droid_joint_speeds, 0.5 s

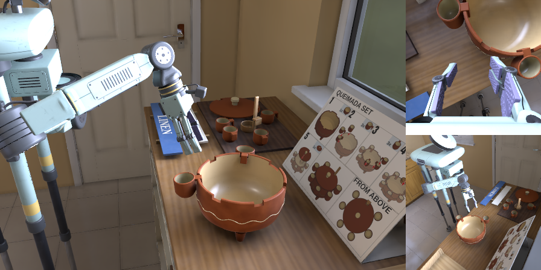R joints 102 105 -61 122 -81 91 51, 590 -259 169, 35 -19 -92, -45 -89 1, 62. Torso joints 608. Base. Camera 420 -1077 629, 20 86 -47, 97 -22 1

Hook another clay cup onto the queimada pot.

[-0.42, 0.16, -0.03, 0.18, -0.12, -0.19, 0.37, 0.48, 0.000, 0.000, 0.000, 0.000]
